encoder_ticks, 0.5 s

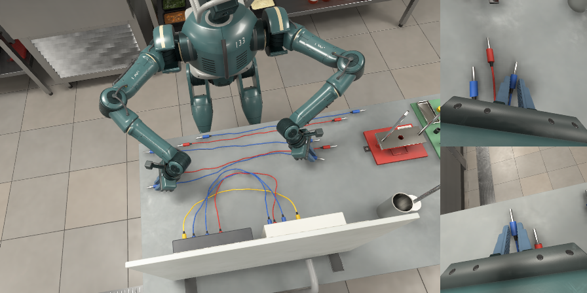R joints 103 38 -124 90 -102 92 -39, 503 -338 16, 0 -58 -82, -100 -2 1, 16. L joints 99 40 -116 105 -114 93 -46, 489 280 16, 23 52 -82, 91 -41 0, 17. Torso joints 286. Base. Camera 949 -76 1125, -46 0 -89, 15 99 -7
3222,2476,643,3076,887,3097,1603,16,3176,2502,732,3247,747,3103,1521,17,286,0,0,2048

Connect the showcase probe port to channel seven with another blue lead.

3244,2481,648,3103,886,3107,1588,0,3195,2505,739,3266,757,3116,1504,0,286,0,0,2048
